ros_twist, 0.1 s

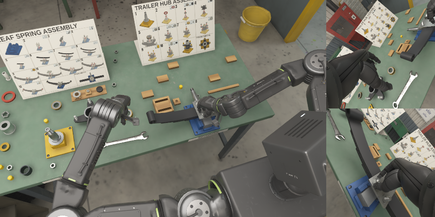R 426 -1 113, 0 1 -100, 90 43 0, 7, tips 13 24 105, 13 51 106, 6 37 62, -8 35 55, -18 34 49. L 452 310 233, 0 0 -100, -90 43 0, 45, tips 13 0 104, 13 -79 106, 6 -37 62, -8 -34 55, -18 -33 50. Base. Camera 41 323 988, 45 -17 -88, -30 -95 3

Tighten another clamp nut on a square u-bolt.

right_twist: {linear: {x: 0.000, y: 0.000, z: 0.000}, angular: {x: 0.00, y: 0.00, z: 0.00}}
right_gripper: {position: 0.013}
right_thumb: {thumb_x: -0.020, thumb_y: -0.002, thumb_z: 0.000}
right_index: {index_x: 0.016, index_y: 0.003, index_z: 0.001}
right_middle: {middle_x: 0.000, middle_y: 0.000, middle_z: 0.000}
right_ring: {ring_x: 0.000, ring_y: 0.000, ring_z: 0.000}
right_little: {little_x: 0.000, little_y: 0.000, little_z: 0.000}
left_twist: {linear: {x: 0.000, y: 0.000, z: 0.000}, angular: {x: 0.00, y: 0.00, z: 0.00}}
left_gripper: {position: 0.045}
left_thumb: {thumb_x: 0.000, thumb_y: 0.000, thumb_z: 0.000}
left_index: {index_x: 0.000, index_y: 0.000, index_z: 0.000}
left_middle: {middle_x: 0.000, middle_y: 0.000, middle_z: 0.000}
left_ring: {ring_x: 0.000, ring_y: 0.000, ring_z: 0.000}
left_little: {little_x: 0.000, little_y: 0.000, little_z: 0.000}
cmd_vel: {linear: {x: 0.000, y: 0.000}, angular: {z: 0.00}}
